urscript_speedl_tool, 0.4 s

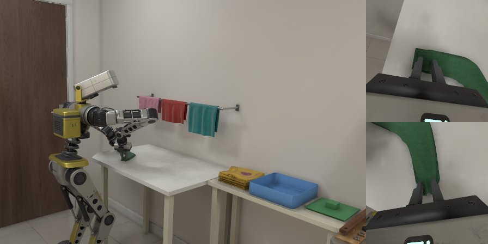R -389 624 2232, 6 92 39, 99 0 -16, 22. L -452 623 2451, 45 79 42, 69 0 -73, 22. Base. Camera 649, 1 16 99, 100 -4 0

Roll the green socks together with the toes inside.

speedl(in_tool([-0.001, -0.001, -0.002, 0.00, -0.01, 0.00]), a=5) # right
rq_move(184) # right
speedl(in_tool([-0.001, -0.016, 0.000, 0.00, 0.00, 0.00]), a=5) # left
rq_move(182) # left
set_base([0.000, 0.000, 0.000])
